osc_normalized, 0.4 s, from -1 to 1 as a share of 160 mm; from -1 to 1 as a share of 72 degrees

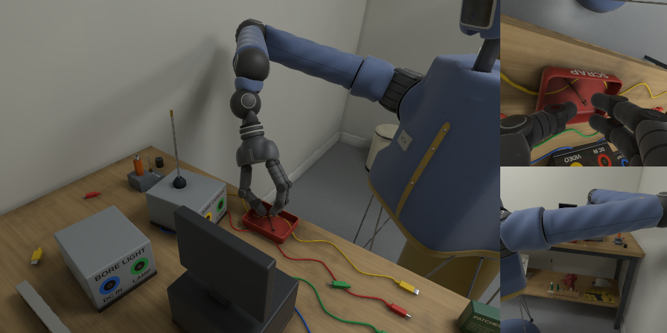R 579 96 48, -18 53 -83, -82 38 42, 16, tips 0 -20 176, 15 19 178, -15 18 178. Base. Camera 715 666 552, -13 -83 -55, -99 13 3

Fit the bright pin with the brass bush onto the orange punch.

[0.032, -0.040, 0.373, -0.004, -0.003, 0.040, 0.79, 0.000, 0.000, 0.000, 0.000, 0.000, 0.000, 0.000, 0.000, 0.000, 0.000, 0.000, 0.000]
